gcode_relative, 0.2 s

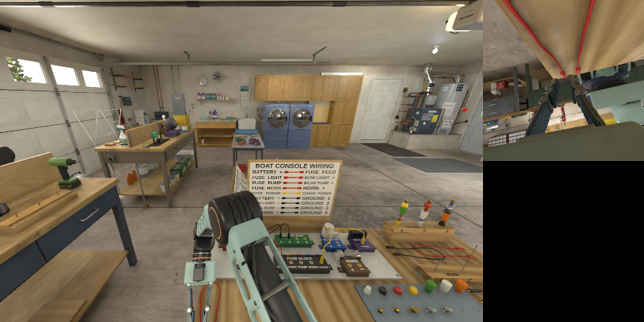R 308 265 42, -79 -6 -61, 8 -100 0, 24. Base. Camera 13 136 681, 94 1 -34, 1 -100 0

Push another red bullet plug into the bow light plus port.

G91 G1 X-4.1 Y-0.9 Z-2.7 A0.0 B-0.5 C0.0 S23.8
